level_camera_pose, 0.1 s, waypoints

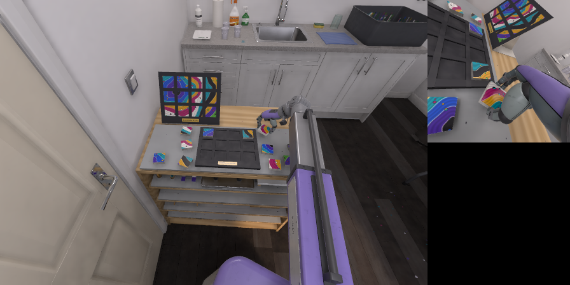R 268 683 682, 0 100 -1, -76 0 66, 50, tips 15 14 122, 24 78 123, 7 79 123, -8 28 65, -17 31 56. Base. Camera 751, 0 76 65, 100 0 0
R567671421500600499424500566050t500500500i500500500m500500500r500500500l500500500 B500500500

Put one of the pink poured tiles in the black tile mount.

R559671420500600500465500594036t502516497i499491499m500491498r500500499l501500501 B499500500
